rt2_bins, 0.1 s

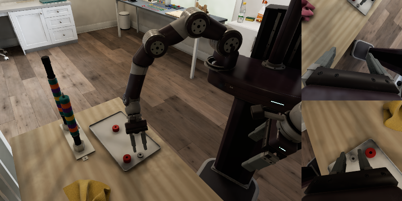R 435 -341 59, 38 52 -76, 80 -60 -1, 37. L 420 60 327, -5 -40 -92, -98 -16 12, 94. Base. Camera 873 60 763, -63 -49 -60, -61 79 0

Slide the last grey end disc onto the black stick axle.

0 128 128 120 128 128 128 154 128 128 128 128 128 128 0 128 128 128
